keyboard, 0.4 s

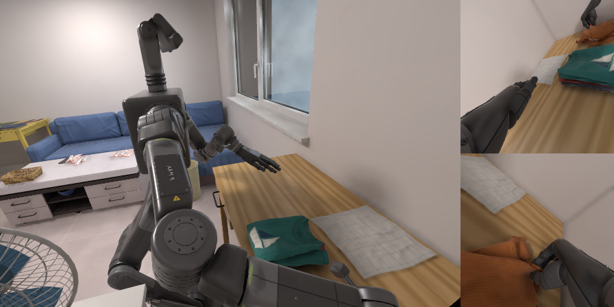R 287 553 223, 0 100 0, 98 0 20, 1, tips 15 37 125, 22 52 126, 4 53 126, -12 48 122, -28 49 109. L 75 446 798, 17 98 -6, -92 18 35, 28, tips 56 -104 74, 26 -140 101, 4 -153 102, -17 -145 97, -40 -123 85. Base. Camera 1362, -3 39 92, 100 7 0

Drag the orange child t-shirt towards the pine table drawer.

R> a5 r37 w5 l2 x1
